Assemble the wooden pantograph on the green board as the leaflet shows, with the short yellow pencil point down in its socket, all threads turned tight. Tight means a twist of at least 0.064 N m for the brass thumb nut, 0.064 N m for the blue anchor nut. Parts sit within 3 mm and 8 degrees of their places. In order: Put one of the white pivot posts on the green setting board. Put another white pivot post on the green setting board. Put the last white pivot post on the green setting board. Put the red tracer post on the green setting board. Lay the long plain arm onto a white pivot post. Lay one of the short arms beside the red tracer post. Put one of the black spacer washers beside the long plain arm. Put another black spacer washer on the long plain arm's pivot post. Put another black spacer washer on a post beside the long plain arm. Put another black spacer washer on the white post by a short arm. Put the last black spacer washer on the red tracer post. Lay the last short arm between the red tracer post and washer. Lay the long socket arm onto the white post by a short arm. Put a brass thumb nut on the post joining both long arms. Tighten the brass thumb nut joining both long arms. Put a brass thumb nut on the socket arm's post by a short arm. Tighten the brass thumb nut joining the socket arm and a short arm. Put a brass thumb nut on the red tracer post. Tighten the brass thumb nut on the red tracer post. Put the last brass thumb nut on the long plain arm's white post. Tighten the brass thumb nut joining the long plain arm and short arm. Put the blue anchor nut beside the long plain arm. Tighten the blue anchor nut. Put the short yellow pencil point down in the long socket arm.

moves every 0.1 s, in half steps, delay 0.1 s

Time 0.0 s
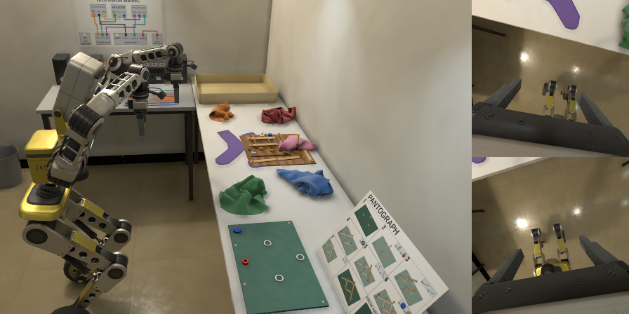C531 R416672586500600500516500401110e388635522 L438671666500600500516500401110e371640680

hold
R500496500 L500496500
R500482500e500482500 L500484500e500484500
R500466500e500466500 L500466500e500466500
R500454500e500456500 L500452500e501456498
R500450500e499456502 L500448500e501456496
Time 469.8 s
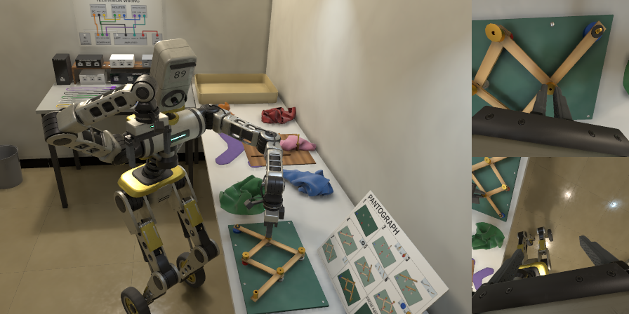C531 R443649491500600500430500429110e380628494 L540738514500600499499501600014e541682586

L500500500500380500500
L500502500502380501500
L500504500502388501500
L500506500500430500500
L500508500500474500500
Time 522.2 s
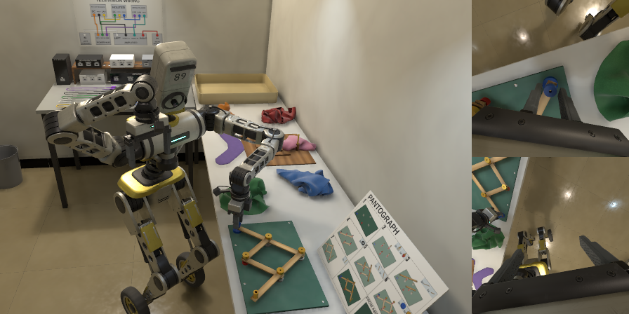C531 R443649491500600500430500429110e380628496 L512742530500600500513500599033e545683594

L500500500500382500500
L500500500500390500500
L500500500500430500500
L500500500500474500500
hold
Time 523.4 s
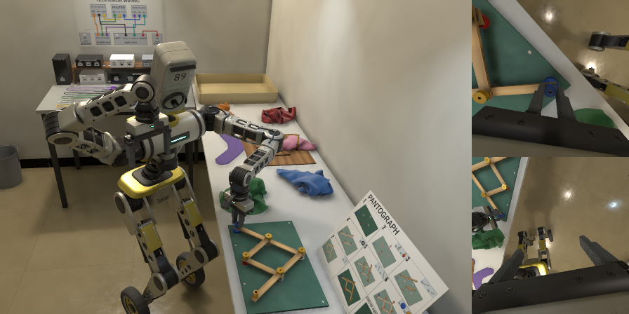C531 R443649491500600500430500429110e380628496 L512742530500600500434500575023e545684595

L500500500500548500500
L500500500500592500500
L500500500500614500500
L500500500500620500500
L500500500500622500500
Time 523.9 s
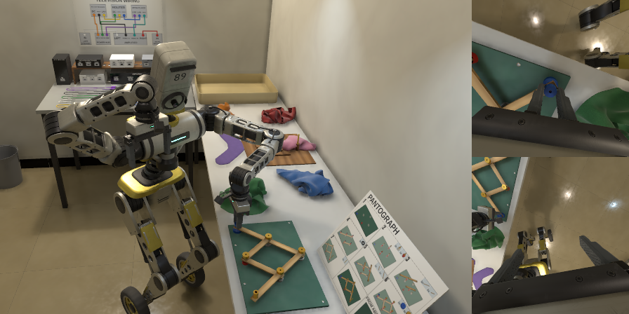C531 R443649491500600500430500429110e380628496 L512742531500600500493500600025e545683594

L500500500500622500500
L500500500500620500500e501486498
Re498496506 L500500500500620500500
L500500500500622500500
L500500500500620500500
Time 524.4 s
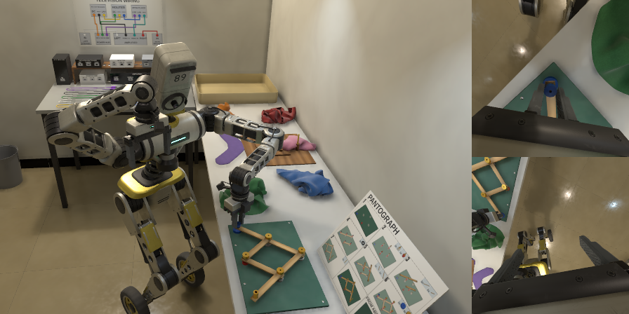C531 R443649491500600500430500429110e380628497 L512742530500600500586500551023e545681594

L500500500500620500500
L500500500499620502500
L500500500500620500500
L500500500500620500500
L500500500500622500500
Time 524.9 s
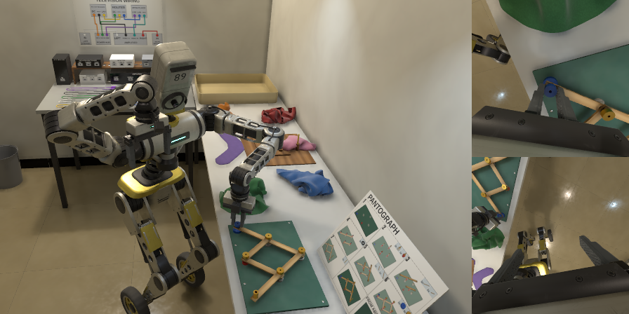C531 R443649491500600500430500429110e380628497 L512742531500600500585500447025e545680594

L500500500500620500500
L500500500500620500500
L500500500500620500500
L500500500500620500500
L500500500500620500500
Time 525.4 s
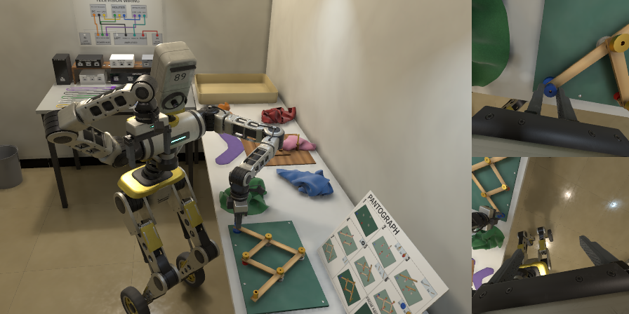C531 R443649491500600500430500429110e380628497 L512742531500600500492500400024e545680594

L500500500500620500500
L500500500500620500500
L500500500500620500500
L500500500500620500500
L500500500500620500500
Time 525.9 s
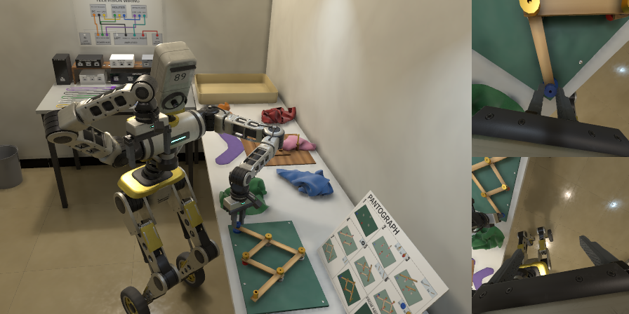C531 R443649491500600500430500429110e380628497 L512742531500600500408500461024e546680594

L500500500500614500500
L500500500500574500500
hold
hold
hold
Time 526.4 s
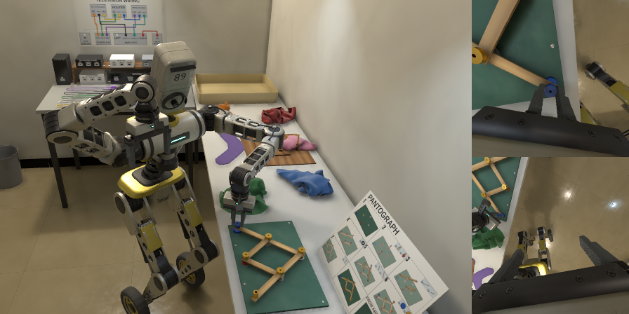C531 R443649491500600500430500429110e380628497 L512742531500600500403500525023e546680594

L500502500500502500510
hold
hold
hold
L500500500500474500500e499494497
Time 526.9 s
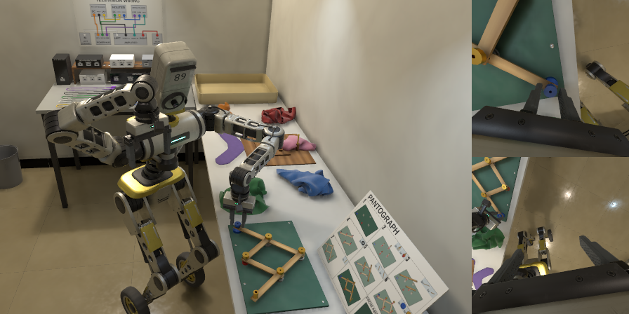C531 R443649491500600500430500429110e380628497 L512742531500600500403500526033e546680594

L500500500500426500500
L500498500500394500500
L500500500500382500500
L500500500500380500500
L500500500500380500500
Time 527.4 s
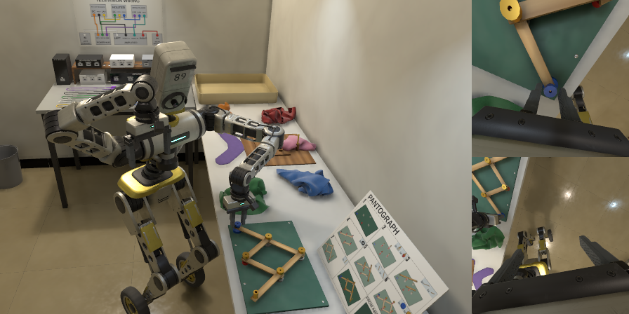C531 R443649491500600500430500429110e380628497 L512742531500600500414500450033e545680594

L500500500500382500500
L500500500500382500500e499498497
L500500500500382500500
L500498500500380500500
L500500500500380500500
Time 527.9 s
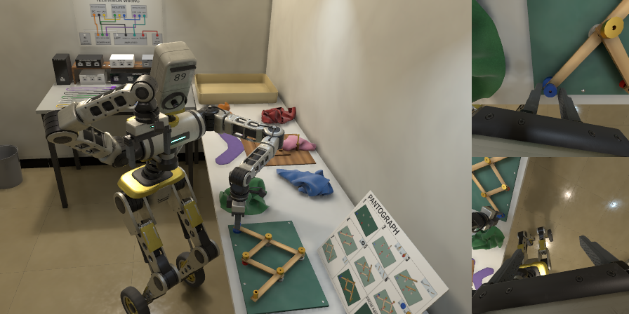C531 R443649491500600500430500429110e380628497 L512742531500600500504500400033e545680594

L501500498500380500500
L500500500500382500500
L500500500500382500500
L500500500500382500500
L500500500500380500500e500498500
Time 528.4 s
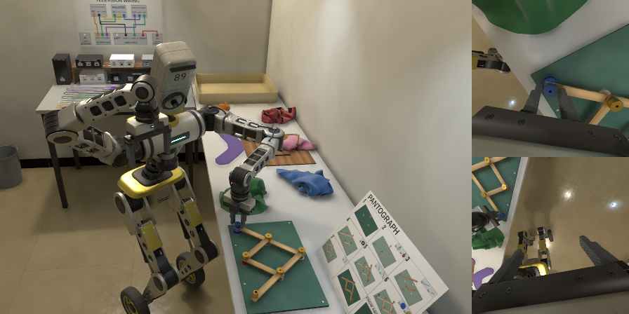C531 R443649491500600500430500429110e380628497 L512742530500600500595500468033e545682594

L500500500500380500500
L500500500500382500500
L499502502500382500500
L500500500501380498500
L500500500501380498500
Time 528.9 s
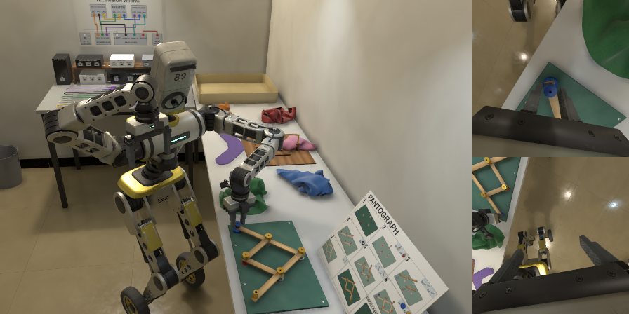C531 R443649491500600500430500429110e380628497 L512742531500600500579500562033e545682595

L500500500500382500500
L500500500500382500500
L500500500500380500500e499500497
L498500499500380500500
L500500500500382500500
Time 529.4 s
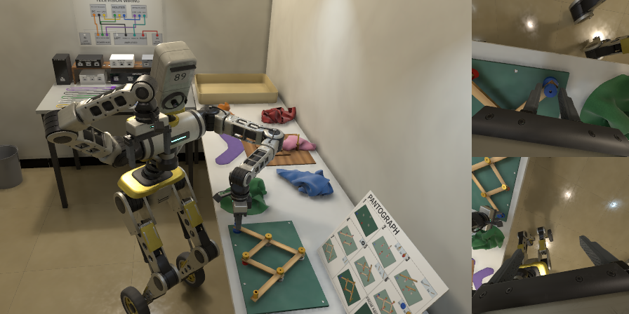C531 R443649491500600500430500429110e380628497 L512742530500600500470500595033e545683594

L500500500500408500500
L500500500500454500500
L500500500500486500500
hold
hold
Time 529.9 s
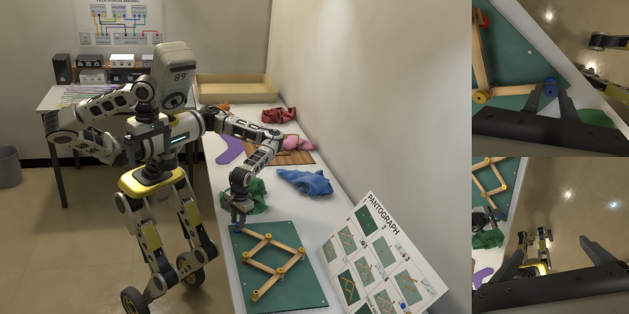C531 R443649491500600500430500429110e380628497 L512742530500600500433500574033e545684594

L500500500500502500467
hold
hold
hold
L500500500500524500500
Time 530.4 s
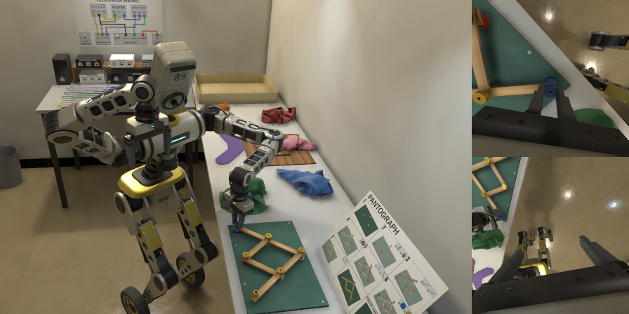C531 R443649491500600500430500429110e380628497 L512742530500600500434500575023e545684595

L500500500500566500500
L500500500500596500500
L500500500500606500500
L500500500500608500500
L500500500500610500500
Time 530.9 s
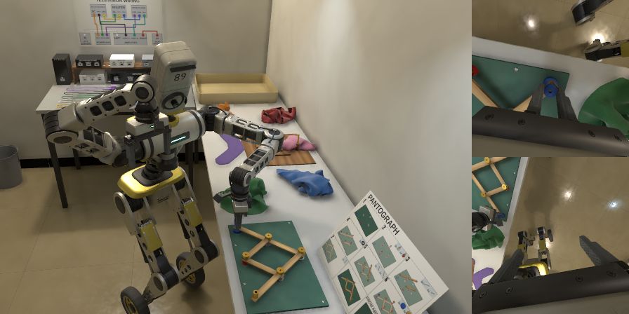C531 R443649491500600500430500429110e380628497 L512742531500600500497500600025e545684594

L500500500500610500500
L500500500500610500500
L500500500500610500500
L501500498500608500500e499490497
L500500500500608500500
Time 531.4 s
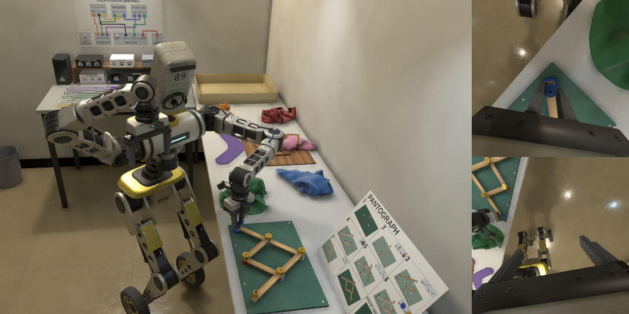C531 R443649491500600500430500429110e380628497 L512742531500600500582500557023e545683594

L500500500500608500500
L500500500500610500500
L500500500500610500500
L500500500500610500500
L500500500500608500500
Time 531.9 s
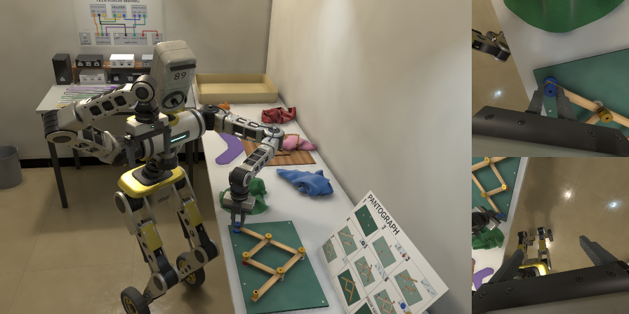C531 R443649491500600500430500429110e380627497 L512742530500600500593500463024e545681594

L500500500500586500500
L500500500500544500500
hold
hold
L500500500500500500510
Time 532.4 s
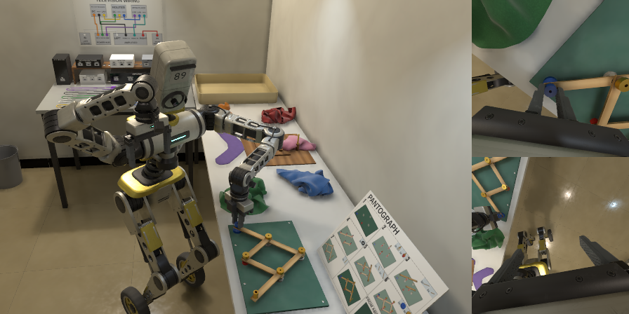C531 R443649491500600500430500429110e380627497 L512742530500600500564500423023e545681594

hold
hold
hold
L500500500500492500500
L500496500500456500500
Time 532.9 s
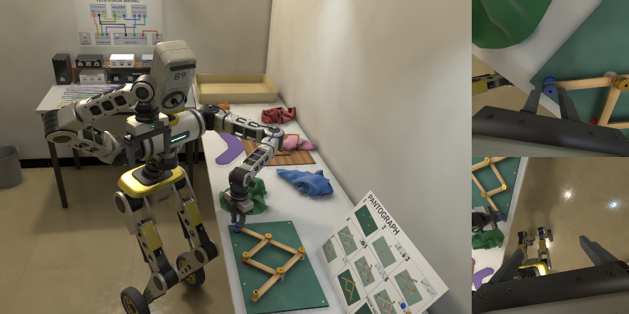C531 R443649491500600500430500429110e380627497 L512742530500600500566500425033e545681594

L500490500500416500500
L500486500500396500500
L500488500500392500500e503492503
L500492500500392500500
L502496501500392500500
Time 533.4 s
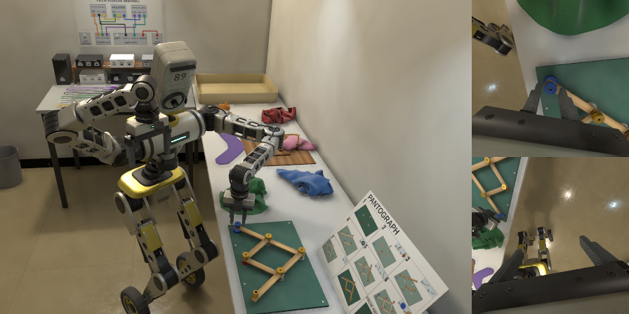C531 R443649491500600500430500429110e380628497 L512739530500600500600500503033e545680594

L500498500500392500500
L500502500500392500480
L500502500500392500500
L500500500500392500500
L500500500500392500500
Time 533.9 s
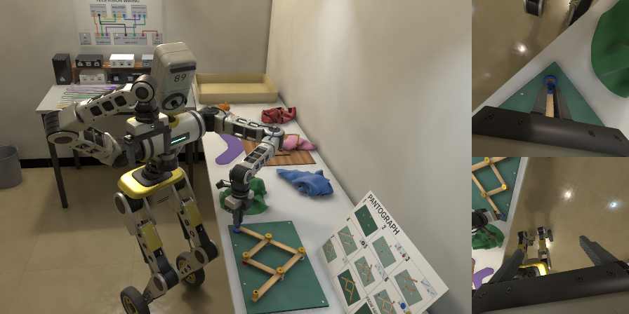C531 R443649491500600500430500429110e380628497 L512739531500600500552500586013e546681594

L500500500500394500500
L500500500500394500500
L500500500500392500500
L500502500500392500500
L500504500500400500500e500498500
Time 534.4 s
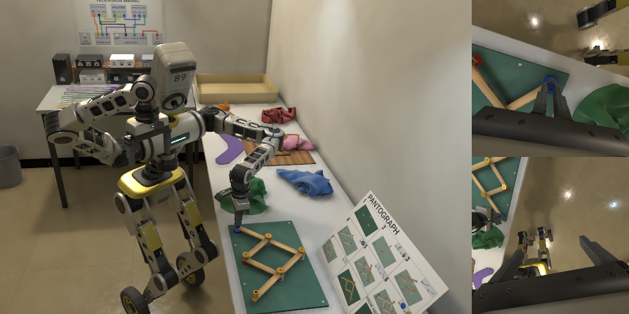C531 R443649491500600500430500429110e380628497 L512739530500600500466500594013e546682595

L500506500500436500500
L500508500500476500500
L500514500
L500518500
L500520500502500501500
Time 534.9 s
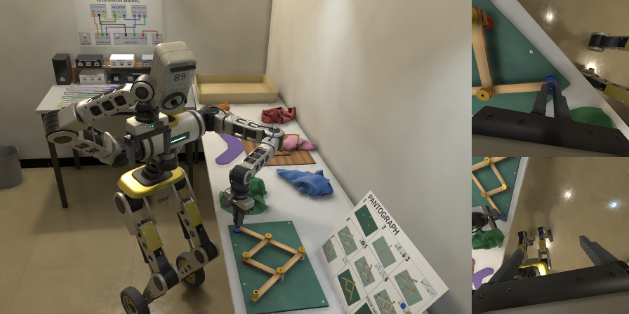C531 R443649491500600500430500429110e380628497 L512740530500600499433501574014e546682595

hold
hold
L499520502500550500500
L500520500500598500500
L499522502500618500500
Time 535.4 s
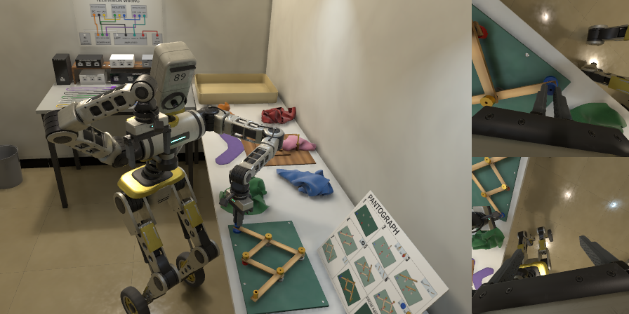C531 R443649491500600500430500429110e380628497 L512740530500600500452500588014e545682594

L502522501500620500500
L504524501500622500500
L504524500500624500500
L504524500500624500500
L504524500500622500500
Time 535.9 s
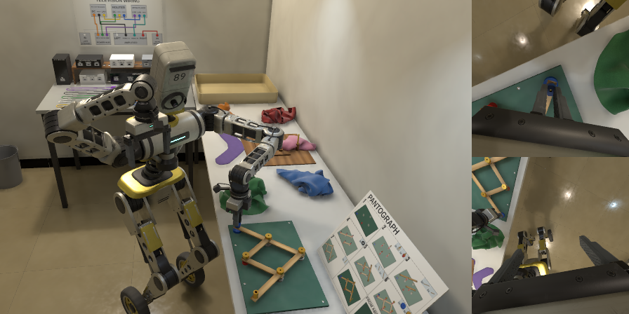C531 R443649491500600500430500429110e380628497 L512740530500600500555500583013e545681594

L504524501500622500500
L504524501500624500500e500498500
L504524500500624500500
L504524500500624500500
L504524501500622500500
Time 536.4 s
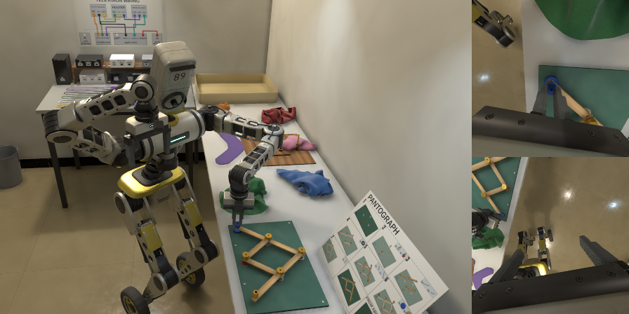C531 R443649491500600500430500429110e380628497 L512740530500600500599500489013e545679594

L504524501500622500500
L504524501500624500500
L506524502500622500500
L506524500500622500500
L506524500501622498500
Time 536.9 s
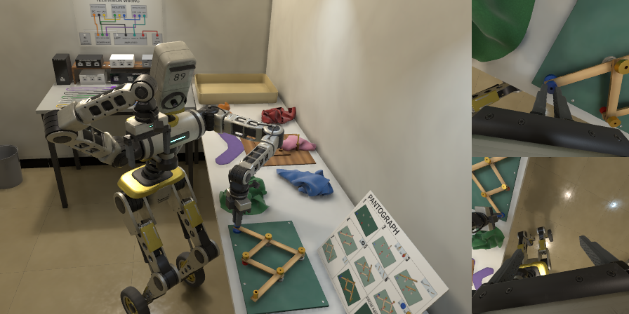C531 R443649491500600500430500429110e380628497 L511740531500600500526500403014e545679594

L507524498500622500500
L506524500500622500500
L504524501500624500500
L506524502500624500500
L506524500500622500500
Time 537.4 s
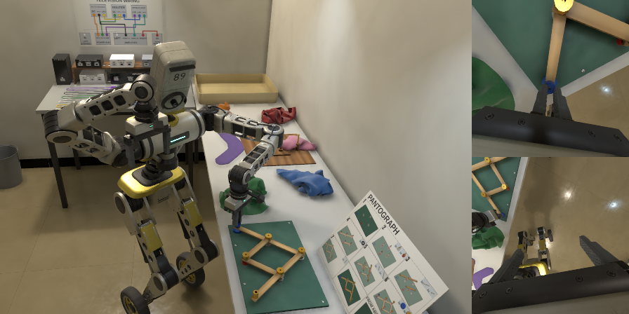C531 R443649491500600500430500429110e380628497 L511740530500600500426500433013e545679594

L506524500500622500500e500502500
L505524498500622500500e500500500
L505524498500616500500
L504524500500574500500
L504524500500530500500
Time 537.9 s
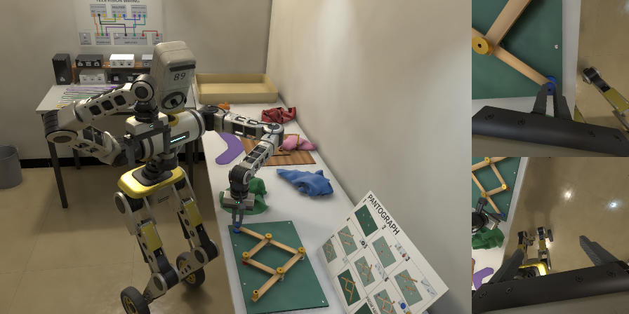C531 R443649491500600500430500429110e380628497 L512740530500600500402500522013e545677594

hold
hold
L504488500
L504452500
L504412501
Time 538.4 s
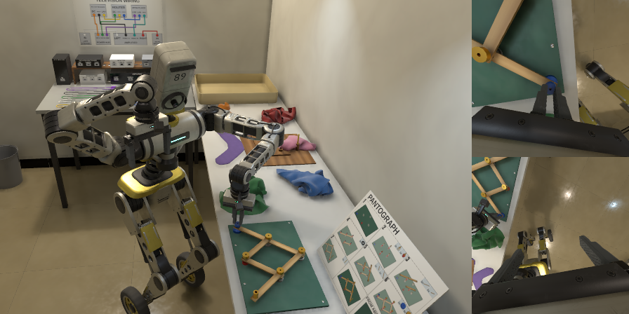C531 R444649491500600500430500429110e380628497 L513736530500600500403500525013e546675594

L505400510500498500507
L520418527500478500500
L537444544500456500500
L551470562500440500500
L559488574500432500500
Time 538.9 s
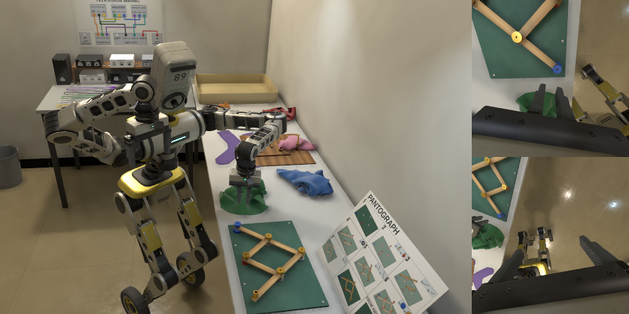C531 R443649491500600500430500429110e380628497 L519717539500600500400500497020e549666605

L562496579502428501500e522494594
L562498579502428501500
L562498579500428500500
L564498580500426500500
L564498580502426501500
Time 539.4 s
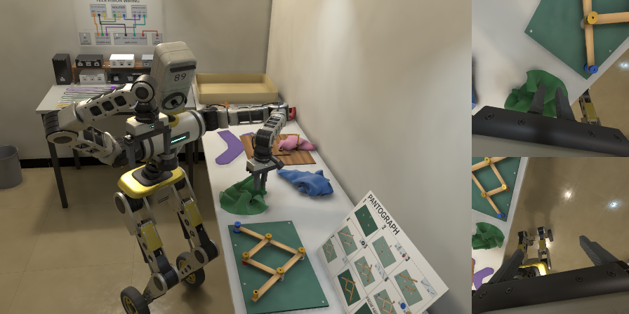C531 R443649491500600500430500429110e380628497 L534716559500600499420499441020e553666626

L561498581502428501500
L560498583502428501500
L560498583501428498500
L558500582501428498500e475508582
L556500584503428499500e472506573
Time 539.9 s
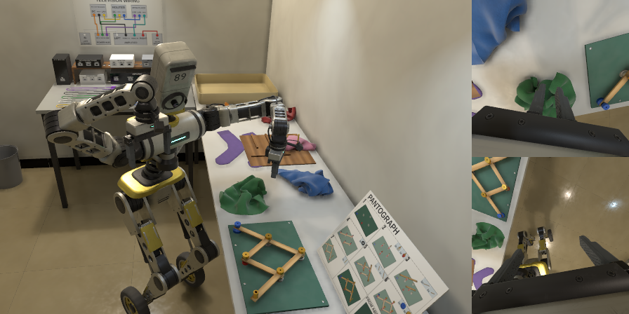C531 R443649491500600500430500429110e380628497 L550716581500600500475500403020e550670651

L557500586506432496500
L559500591510436491500
L560500596516440487500
L557500597519442484500
L556502599521442484500
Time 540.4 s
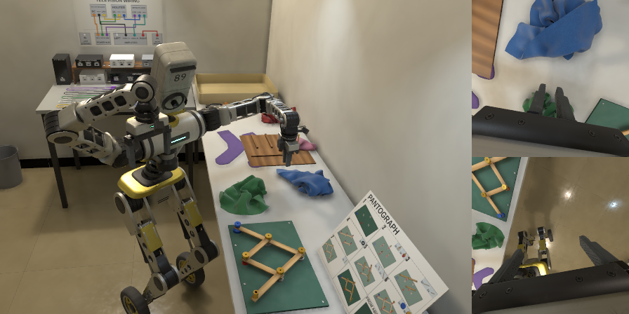C531 R443649491500600500430500429110e380628497 L567716608506599511540508409020e541674669

L554502600521444484500
L553502602523444485500
L550502603523444485500
L549502602522444483500
L544502598521446484500
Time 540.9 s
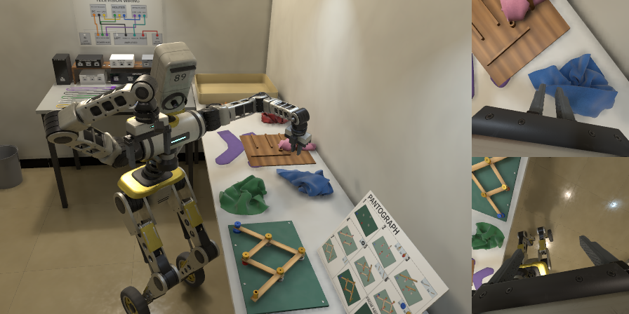C531 R443649491500600500430500429110e380628497 L579716633507595532578514440020e537676675

L532502572515460489500
L522502543510476491500
L515500529508484495500
L513500527508486497500
L515500527506486496500
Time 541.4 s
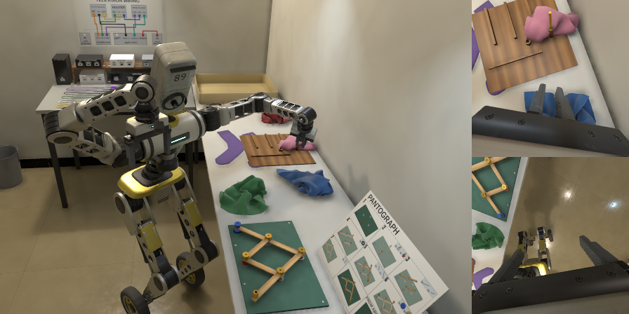C531 R443649491500600500430500429110e380628497 L586717648504590544594512467020e535677677

L515500527507484494500e499494502
L514500531507482494500e499494502
L523502556510470491500e503498499
L536504585516454487500e507502494
L537512600518450486500e507502494
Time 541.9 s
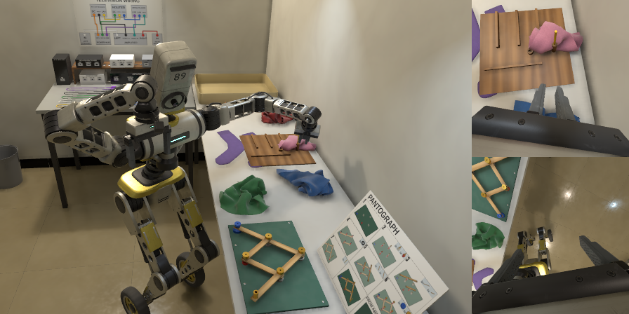C531 R443649491500600500430500429110e380628497 L591717660499586551599508489020e535676677

L526522600518456487500e503502499
L510536596511474494500e489508513
L500548590503490497500e477516526
L494544573e475514527
Re502498501 L493532551e479516520
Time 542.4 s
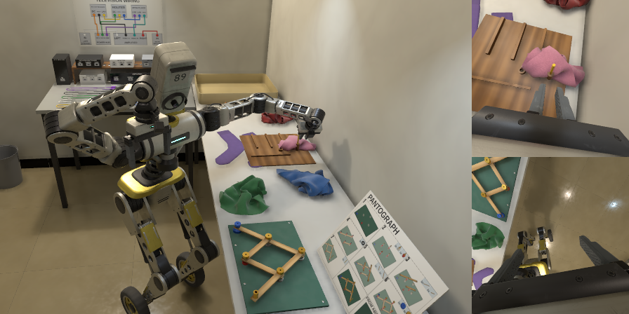C531 R443649491500600500430500429110e380628497 L595726685489581558599501517020e534678678

L497518525
hold
hold
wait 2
L500500500
Re495490496 L497504507e497486503
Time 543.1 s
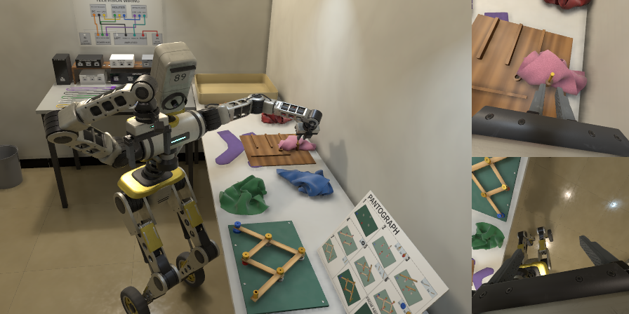C531 R443649491500600500430500429110e380628497 L594729690490581558599501516020e531680681

L494514521503500499500
L490524531
L492528531
L495520524
L497512514
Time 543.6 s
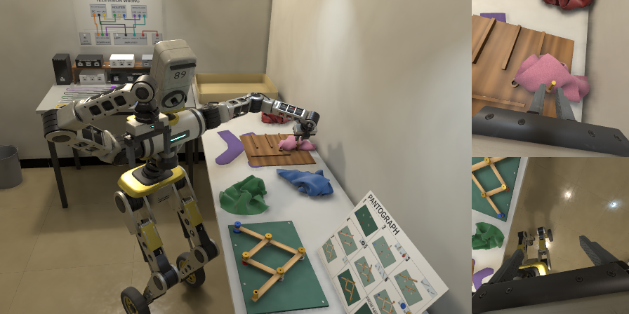C531 R443649491500600500430500429110e379627496 L593733695490580559599500516020e529679683

L500506506
hold
hold
L500500500500500500480
hold
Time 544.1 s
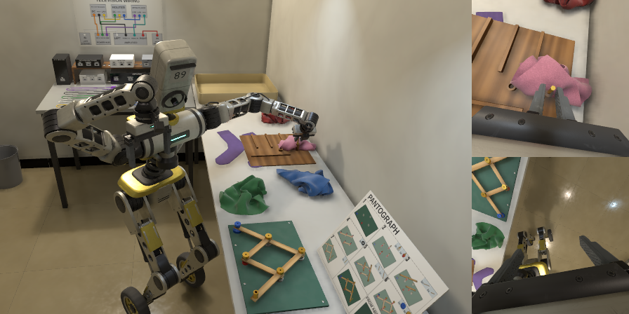C531 R443649491500600500430500429110e379627496 L592735697490581559599500516020e529679683

hold
hold
hold
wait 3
Le499490502
Le502488501
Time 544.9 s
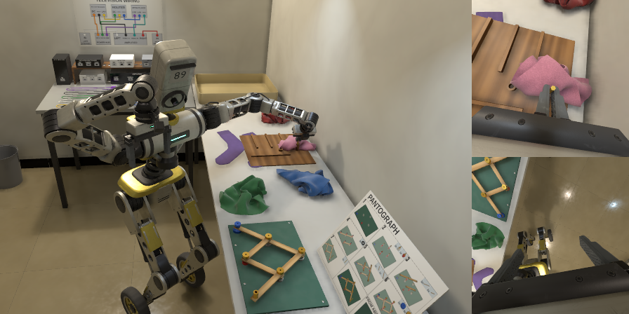C531 R443649491500600500430500429110e379627496 L592735697490581558599500516006e529679683

hold
Re498500499 Le503486499
hold
hold
Le499492502
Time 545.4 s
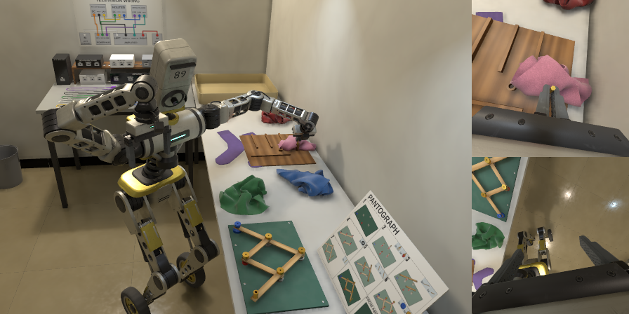C531 R443649491500600500430500429110e379627496 L592735697490581559599500516006e529677683

Re500502500 Le501486498
hold
Re500502500 Le503488499
hold
Re500502500 Le501490498
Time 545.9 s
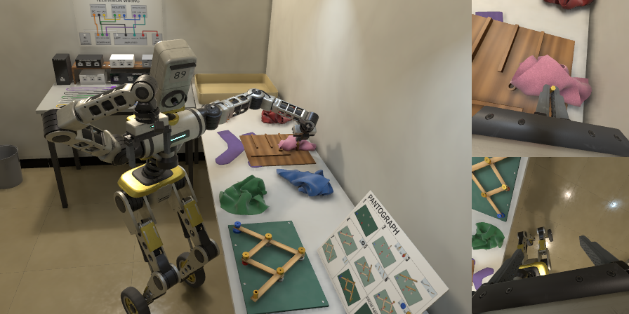C531 R443649491500600500430500429110e379627496 L592735697490581559599500516006e529674683

hold
Re499500502 Le501488498
hold
Le501488496
hold
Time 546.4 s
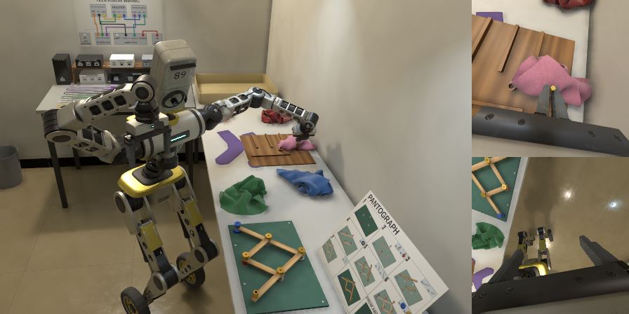C531 R443649491500600500430500429110e379627496 L592735697490581558599500516006e530671682

Re498500499 Le501486496
hold
Le502486494
Le503478493
hold
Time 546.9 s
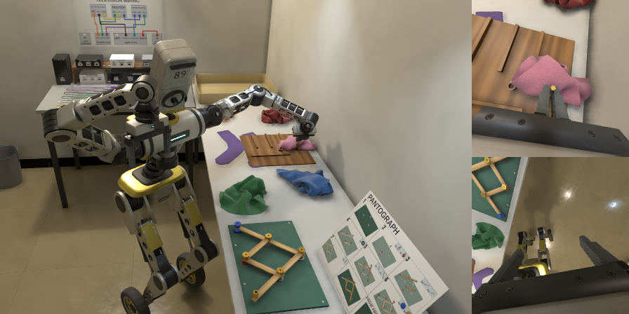C531 R443649491500600500430500429110e379627496 L592735697491581559599500516006e531669681

Le503482493
Le504478491
Le507476488
Le505474487
Le509472482
